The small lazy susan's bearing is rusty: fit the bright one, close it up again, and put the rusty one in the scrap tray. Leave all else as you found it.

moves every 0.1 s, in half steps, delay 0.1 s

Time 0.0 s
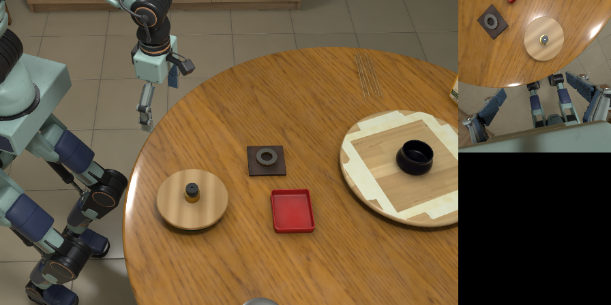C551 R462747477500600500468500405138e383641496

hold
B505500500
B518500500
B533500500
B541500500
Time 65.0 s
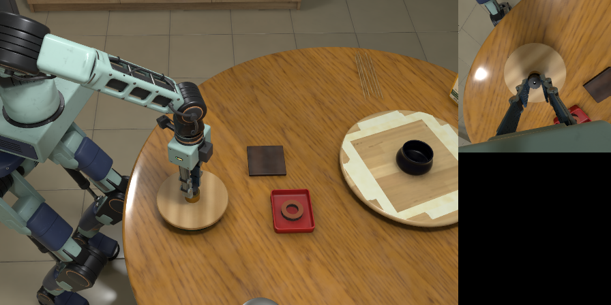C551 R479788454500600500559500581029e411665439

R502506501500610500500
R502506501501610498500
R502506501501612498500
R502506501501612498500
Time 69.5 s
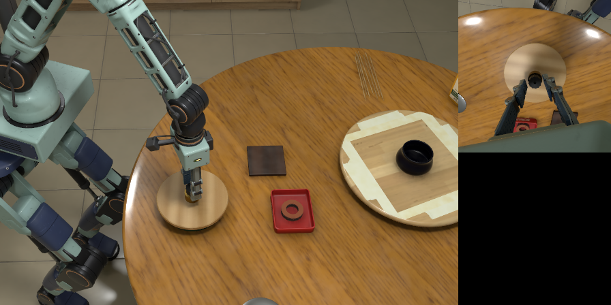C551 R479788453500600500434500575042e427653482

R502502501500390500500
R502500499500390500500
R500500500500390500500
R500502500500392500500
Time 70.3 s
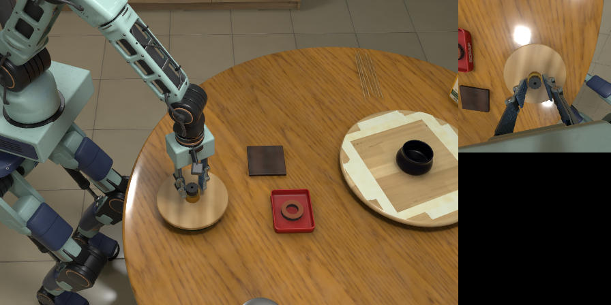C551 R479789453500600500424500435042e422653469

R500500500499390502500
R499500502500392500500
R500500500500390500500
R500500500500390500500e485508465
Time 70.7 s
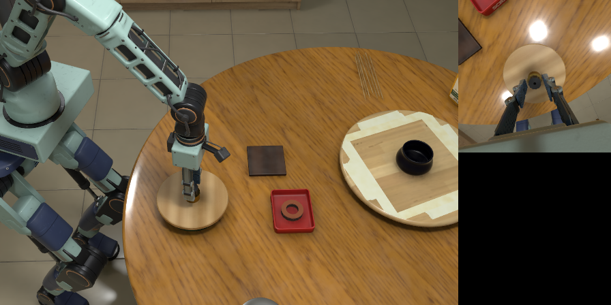C551 R479789453500600500497500400042e420655463

R500500500500392500500
R498500499499390502500
R500500500499390502500
R500502500500392500500
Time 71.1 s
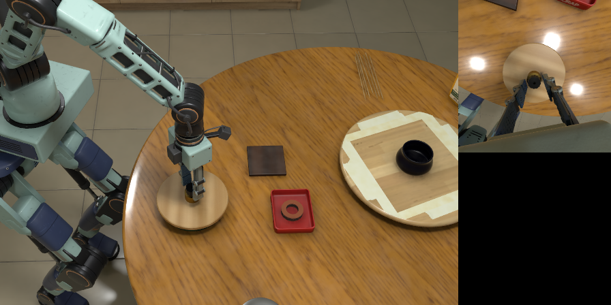C551 R479789454500600500579500438042e417657456

R500502500500390500500e484516458
R500500500500390500500
R501500498499392502500
R500500500499390502500
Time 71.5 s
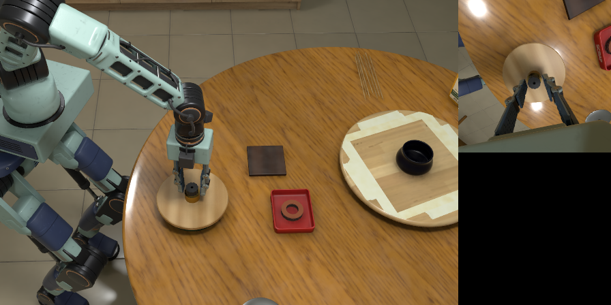C551 R479789454500600500600500505042e414660447

R500500500500390500500
R500500500500392500500
R499502502499392502500e487530457
R500502500499400502500
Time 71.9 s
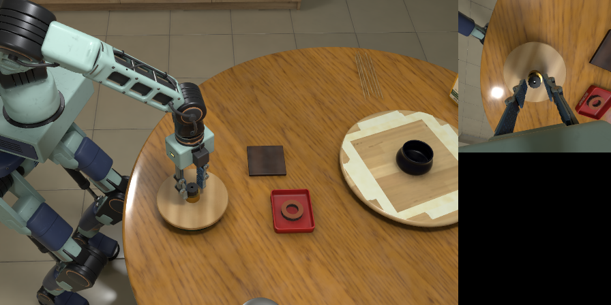C551 R479789454500600500563500578042e411666439

R501500498502418501500
R500498500500452500500
R500500500
R501500502500498500500
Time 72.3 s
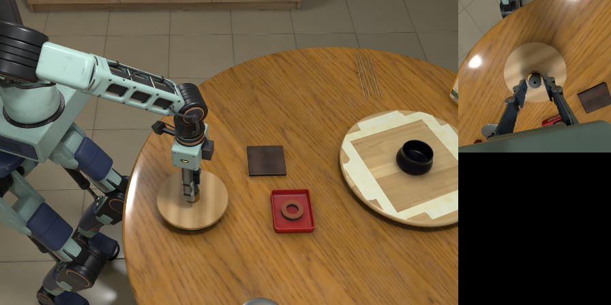C551 R479789454500600499519500598042e410669435

R500500500502500501460
R500500500500500500460
R500502500500502500461
hold
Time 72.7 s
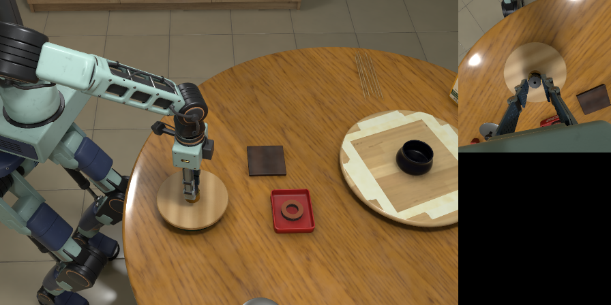C551 R479789454500600500518500598029e410669435

hold
hold
R500500500500506500500
R500500500500534500500
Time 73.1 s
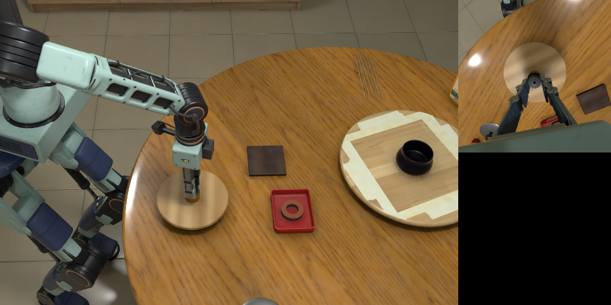C551 R480789454500600500520500598028e410669435

R500502500500566500500
R500502500500592500500
R500500500501604498500
R500500500501608498500
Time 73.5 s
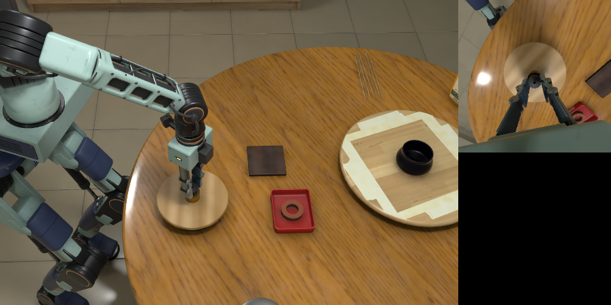C551 R479789454500600500575500567029e412664441

R500500500499608498500e513478537
R500500500499610498500
R500500500501610498500
R502500501501612498500
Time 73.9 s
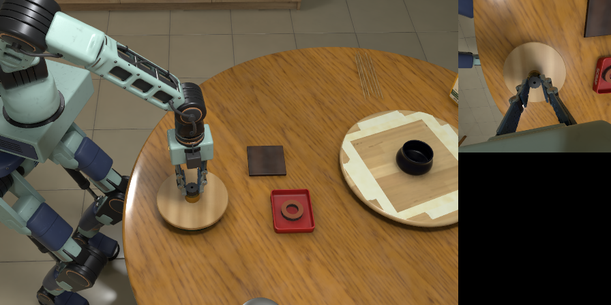C551 R479789454500600500600500491028e415659449

R502500501501610498500
R502500501499608498500
R502500501499610498500
R502500501499612498500
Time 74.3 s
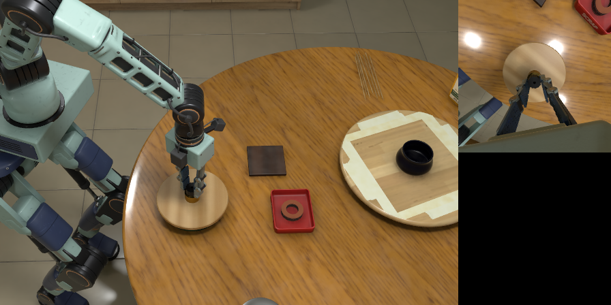C551 R479789453499600500568501427028e418656457

R502500501499608498500
R504500499499608498500
R504500499498610499500
R504500499498610499500
